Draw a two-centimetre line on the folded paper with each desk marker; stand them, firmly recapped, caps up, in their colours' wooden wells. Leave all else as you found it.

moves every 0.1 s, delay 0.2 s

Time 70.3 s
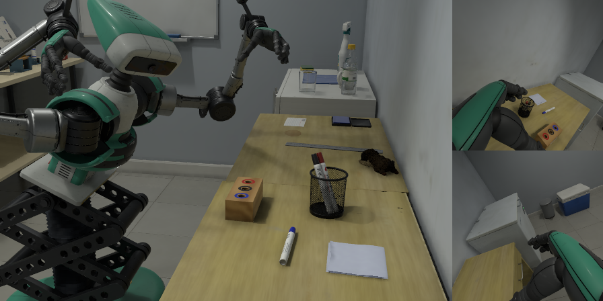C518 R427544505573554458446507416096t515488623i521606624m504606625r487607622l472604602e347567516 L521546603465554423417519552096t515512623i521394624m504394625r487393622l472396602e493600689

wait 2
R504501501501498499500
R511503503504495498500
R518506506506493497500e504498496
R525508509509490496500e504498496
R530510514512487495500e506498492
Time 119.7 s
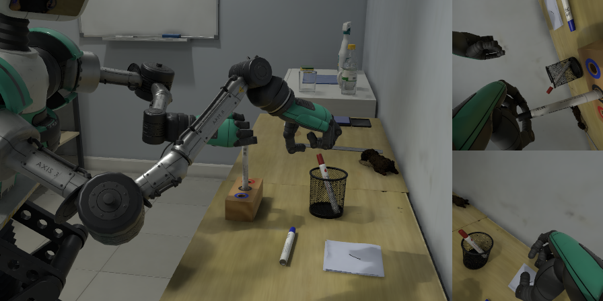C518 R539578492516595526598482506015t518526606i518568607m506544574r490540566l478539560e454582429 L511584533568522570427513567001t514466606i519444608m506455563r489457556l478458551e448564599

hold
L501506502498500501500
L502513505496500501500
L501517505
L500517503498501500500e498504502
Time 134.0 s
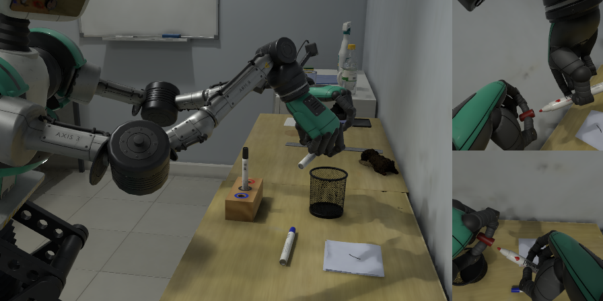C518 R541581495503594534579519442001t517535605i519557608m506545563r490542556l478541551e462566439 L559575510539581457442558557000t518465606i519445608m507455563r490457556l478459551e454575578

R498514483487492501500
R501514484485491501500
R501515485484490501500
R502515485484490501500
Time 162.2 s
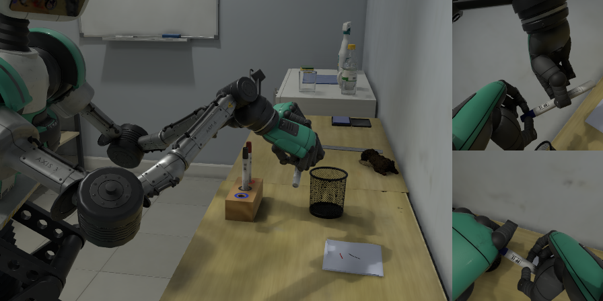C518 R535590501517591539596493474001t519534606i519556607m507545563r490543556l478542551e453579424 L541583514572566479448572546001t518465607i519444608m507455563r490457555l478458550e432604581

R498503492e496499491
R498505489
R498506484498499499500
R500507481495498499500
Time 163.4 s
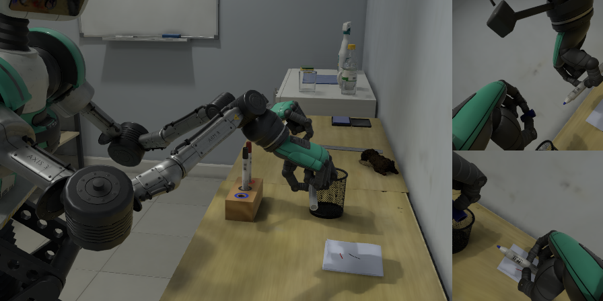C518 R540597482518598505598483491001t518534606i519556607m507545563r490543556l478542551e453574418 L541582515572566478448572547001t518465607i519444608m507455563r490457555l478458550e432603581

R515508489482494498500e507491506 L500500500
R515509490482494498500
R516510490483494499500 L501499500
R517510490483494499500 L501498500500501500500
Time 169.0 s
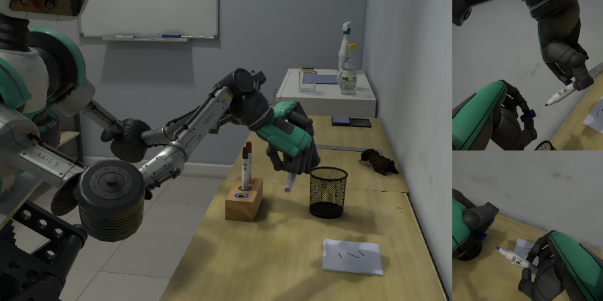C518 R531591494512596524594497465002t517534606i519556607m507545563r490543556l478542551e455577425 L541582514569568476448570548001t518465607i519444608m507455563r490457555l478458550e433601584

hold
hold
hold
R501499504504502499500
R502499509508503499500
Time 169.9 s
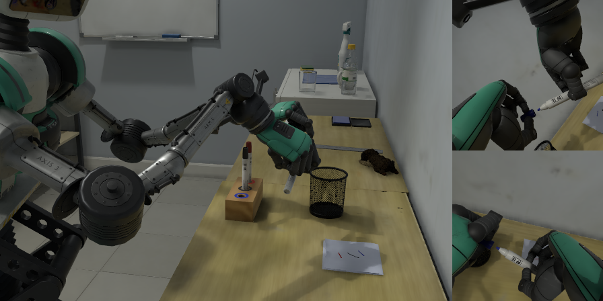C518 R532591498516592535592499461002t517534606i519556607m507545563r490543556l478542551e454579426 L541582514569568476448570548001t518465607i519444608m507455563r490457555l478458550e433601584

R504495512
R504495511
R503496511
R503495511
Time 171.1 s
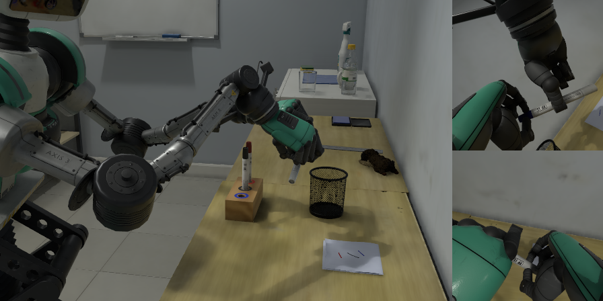C518 R535588506517592536592499460001t516534606i519556607m507545563r490543556l478542551e457578433 L542582515569568476448570548000t514465606i518443609m507455563r490457555l478458550e433601584

R496503491
R498502495
Re500498496
hold
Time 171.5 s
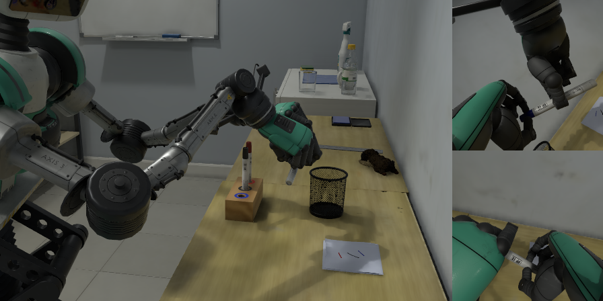C518 R533589503517592536592499461001t518535606i519557608m507545563r490543556l478542551e456579430 L541583514569568476448570549000t517465606i519444608m507455563r490457555l478458550e433601583

hold
R500500500t502518489i504481487 Lt502481487i504518487
R501500502t501513493i502486491 Lt502483489i504516489
Rt500505498i501495498 Lt501485491i503514491
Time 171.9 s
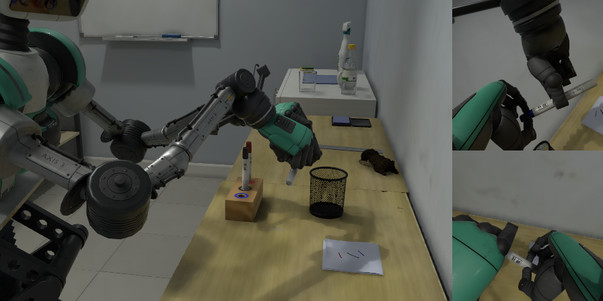C518 R533589503516592536592499460001t518535606i519557608m507545563r490543556l478542551e456578430 L541583514569568476448570549000t517465606i519444608m507455563r490457555l478458550e433602583

R500500500t500499500i501500500 Lt501487492i503513492
Rt500499500i500501500 Li503512492
Rt500498499 Lt501488493
Rt500497500i499501499 Lt500489493i502511493
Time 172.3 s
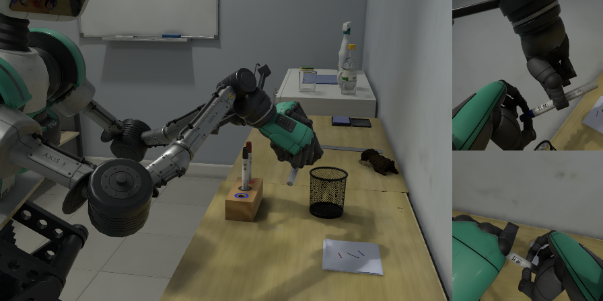C518 R534589504516592536592499460004t517533606i519559609m507545563r490543556l478542551e456578431 L541583514569568476448570549001t517465606i518444608m507455563r490457555l478458550e433601584

Rt500495500i499506499m500499502r500499501l500499501 Lt500489494
Rt500494501i499507499m500499505r500497503l500500503
Ri499505500m500500506r500500505l501498505 Lt501490494i501510493
Ri499501500m500500506r500499504l500499503
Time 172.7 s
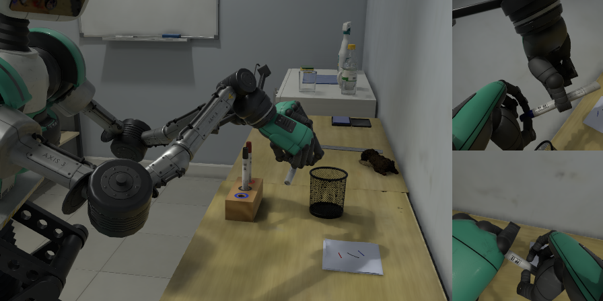C518 R534589504516592536592499460011t518528606i518564607m507544565r490541557l478541552e456578431 L541582515570568476448570548001t516465606i521444608m507455563r490457555l478458550e433601584

R499497499t499496499i499503500m500500506r500500506l501498505
R498488495t499498499m500499505 Li500510494
R496478491r500500504l501499503 L498499501
R496476491t500502500l500500502 L493496503505498499500t501490495
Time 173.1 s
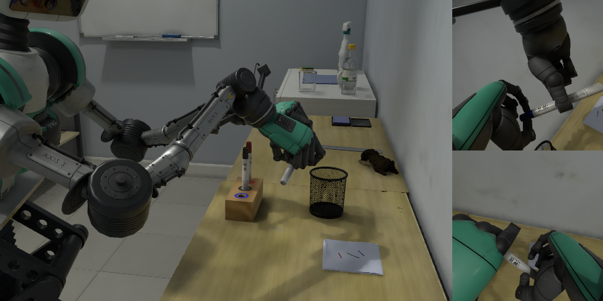C518 R533587503517592536592499460017t517524606i517567607m507544572r490540564l479539558e456577430 L541583515569568476448570548001t516465606i520444608m507455563r490457555l478458550e433601584

R496480493m500500501l500500501 L488493505510496497500
R498488496r500500501 L484492506513496496500
R499494498 L481492506515495496500
L480492506516495496500
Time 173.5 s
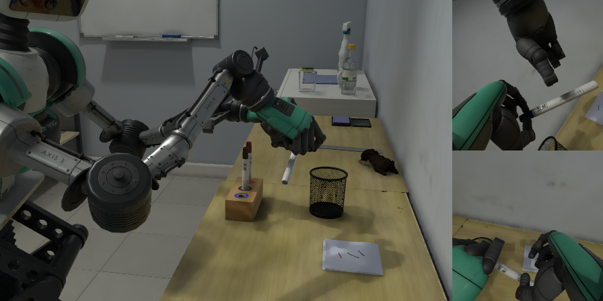C518 R532579499517592536592499460016t517525606i517568607m507544574r490541565l479539560e457575429 L537580517573567487449566554001t515465606i518443608m507455563r490457555l478458550e432602585

L481492506516495496500
L482493505516495496500
L482494504516495496500
L482495503516495496500
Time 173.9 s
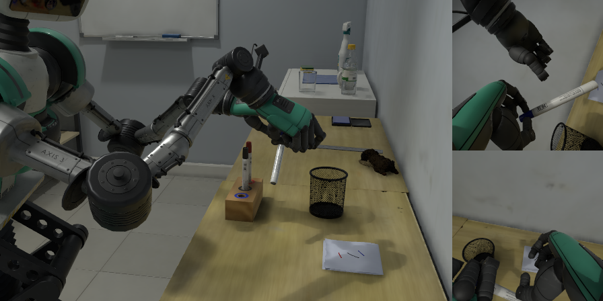C518 R532578499516592536592499460015t517525606i517568607m507544574r490541566l479539560e457574429 L529577520577563508448556565001t515465606i518443608m507455563r490457555l478458550e431602587

L482496503516496496500
L483497502517496495500
L483498501517496495500
L483499501516496496500
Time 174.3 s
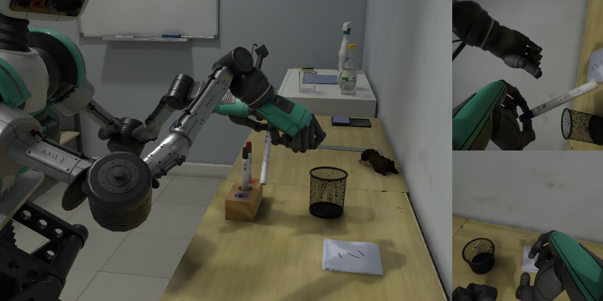C518 R532579499516592536592499460015t517525606i517568607m507544574r490541566l479539560e457574429 L521575522580553528447542573001t515465606i518443608m507455563r490457555l478458550e430601588

L484499500516496496500
L484500500516496496500
L485501499516496495500
L485503498516496495500
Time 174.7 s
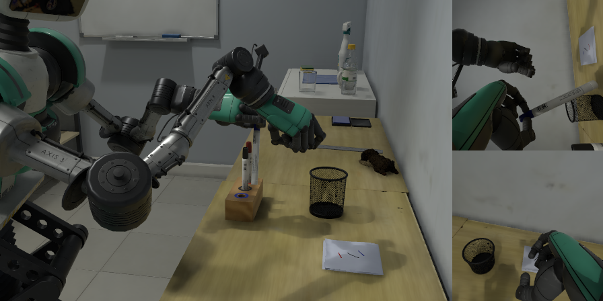C518 R532579499516592536592499460015t517525606i517568607m507544574r490541566l479539560e457574429 L514574523581539544445528579001t515465606i518443608m507455563r490457555l478458550e431601589

L486506498515496496500
L490511499511498498500e499500502
L494515499506499499500t500491495i502511493e496501504
L498511499
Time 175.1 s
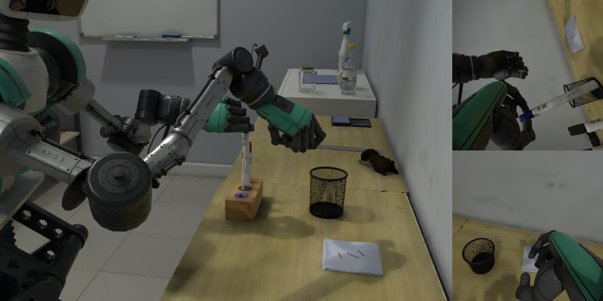C518 R532579499516592536592499460015t517525606i517568607m507544574r490541566l479539560e457575429 L509576523581523554442514580001t515465606i518443608m507455563r490457555l478458550e431601589

hold
L500500500
hold
L499500501
L498502503
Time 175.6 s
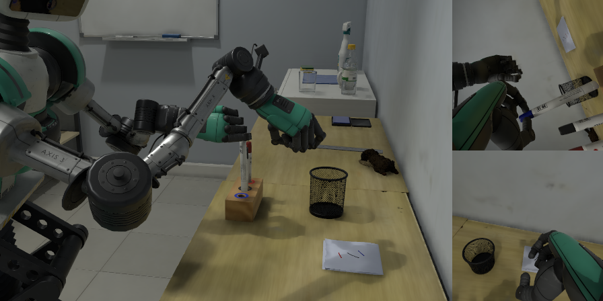C518 R532578499517592536592499460015t517525606i517568607m507544574r490541566l479539560e457574429 L508579523581522555442513580001t515465606i518443608m507455563r490457555l478458550e430601589

L497504505
L496505507
L496505506
L497503504
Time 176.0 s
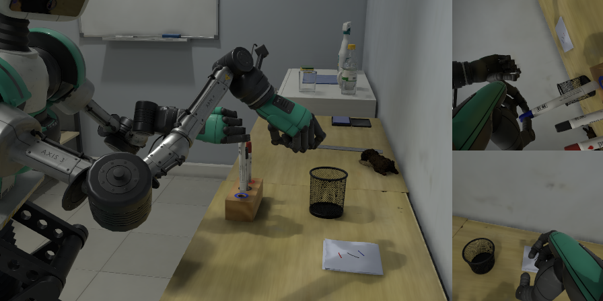C518 R532579499516592536592499460015t517525606i517568607m507544574r490541566l479539560e457574429 L507581525581522555442513580001t515465606i518443608m507455563r490457555l478458550e428602592

L499501501
L500502500
L500505500
L500506500
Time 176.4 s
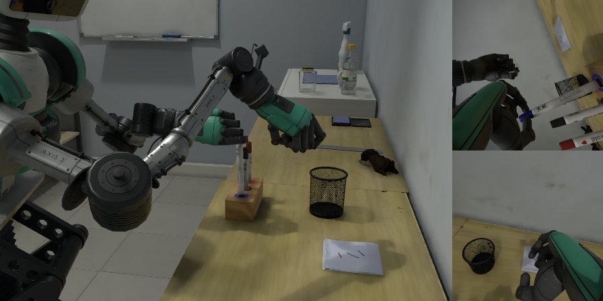C518 R532579499516592536592499460015t517525606i517568607m507544574r490541566l479539560e457574429 L507582526581522555442513580001t515465606i518443608m507455563r490457555l478458550e426602593

L500506500
hold
L499501500
hold
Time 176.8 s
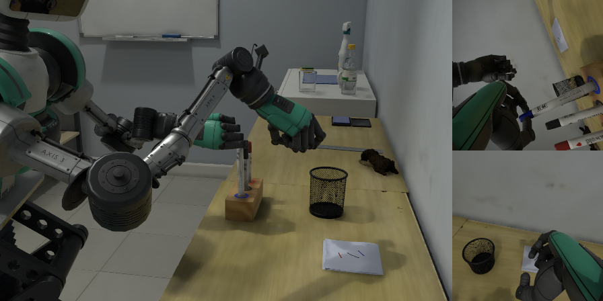C518 R532579499516592536592499460015t517525606i517568607m507544574r490541566l479539560e457574429 L507584526581522555442513580001t515465606i518443608m507455563r490457555l478458550e425602593

hold
L502506496504500502500
L504512492507500503500
L504515492507500503500
L502516496504500502500
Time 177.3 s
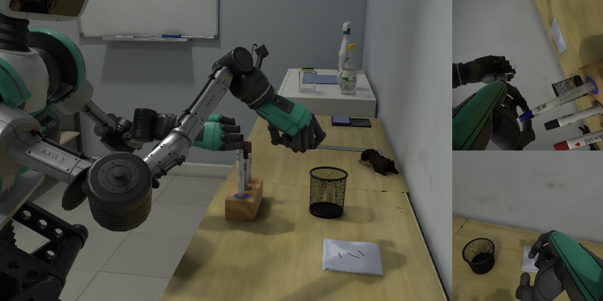C518 R532578499517592536592499460015t517525606i517568607m507544574r490541566l479539560e457574429 L507586525580521556442509581001t515465606i518443608m507455563r490457555l478458550e426603592

L501515498502500501500
L500511500t500493497i502509495
L499505500t500498499i501503498
Lt500501500i500499500
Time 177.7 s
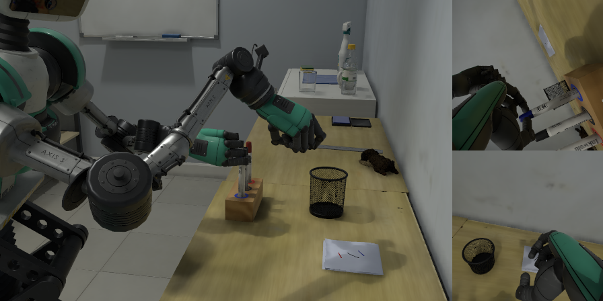C518 R532579499516592536592499460015t517525606i517568607m507544574r490541566l479539560e457574429 L508593523580520557441503581001t515465606i519443608m507455563r490457555l478458550e426604591

L500500500
Lt500502500i499498500
Lt500503500i499498500
Lt500506500i499493499m500500502r500501501l500501501
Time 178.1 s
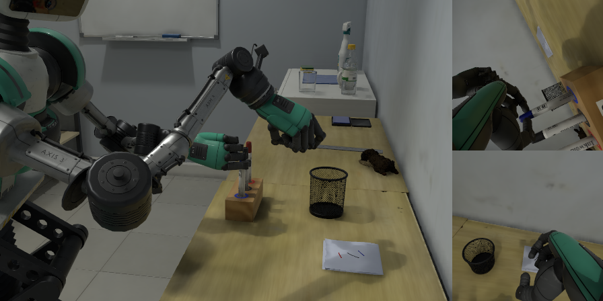C518 R532579499517592536592499460015t517525606i517568607m507544574r490541566l479539560e457574429 L508593523580520557441503581003t515466606i518442609m507455563r490457555l478458550e425604591

Lt501504500i499494499m500501506r500501502l500501503
Lt502501500i500496499m500502507r500502506l501503504
Lm500501507r500501504l501502506
L498499499t501500500i500499500m499500505r500502507l500501503
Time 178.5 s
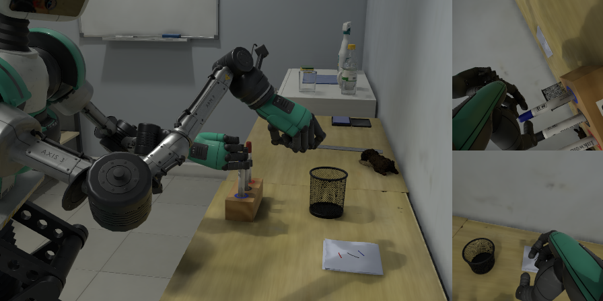C518 R532579499516592536592499460015t517525606i517568607m507544574r490541566l479539560e457574429 L508593523580520557441503581010t516471606i518435608m507456568r490458558l478460553e425604591

L490497493m499500504l500500502
L482494487t500503500i499497500r500501504l500500502e502503491
L479487484t500503500e505503488
L479479485r500500501
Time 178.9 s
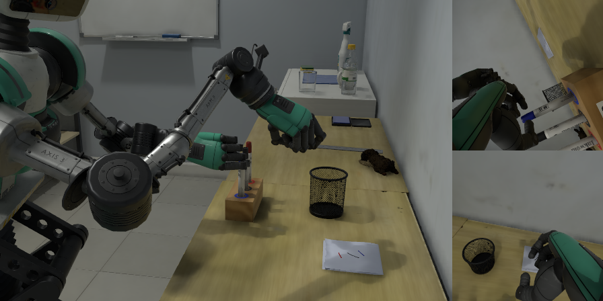C518 R532579499516592536592499460015t517525606i517568607m507544574r490541566l479539560e457574429 L504592520580520557441503581011t517472606i517434608m506457574r490460565l478461557e426605589

L479469485i500499500l501500502
L480462485
L480466485
L480477486
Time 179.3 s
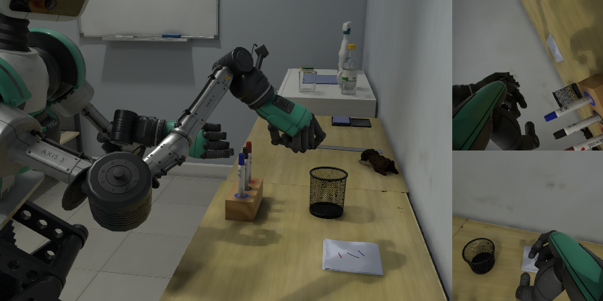C518 R532579499516592536592499460015t517525606i517568607m507544574r490541566l479539560e457574429 L495580514580520557441504581014t517474606i517432608m506457574r490460566l479461559e430605580

L487488491
hold
hold
hold
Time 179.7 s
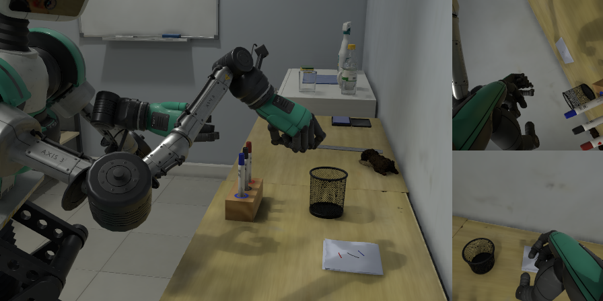C518 R532578499517592536592499460015t517525606i517568607m507544574r490541566l479539560e457574429 L490574510580520557441504581014t517474606i517432608m506457574r490460566l479461559e433605573

hold
hold
hold
hold
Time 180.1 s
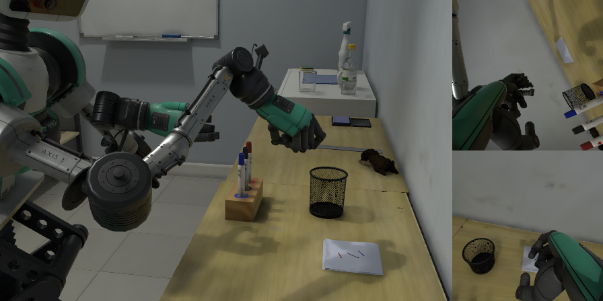C518 R532579499516592536592499460015t517525606i517568607m507544574r490541566l479539560e457574429 L490574510580520557441503581014t517474606i517432608m506457574r490460566l479461559e433605573

hold
hold
hold
hold
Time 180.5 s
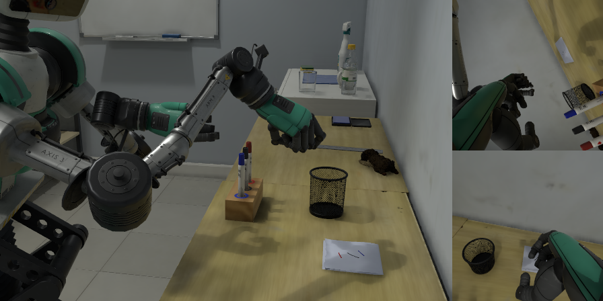C518 R532579499516592536592499460015t517525606i517568607m507544574r490541566l479539560e457574429 L490574510580520557441503581014t517474606i517432608m506457574r490460566l479461559e433605574

done
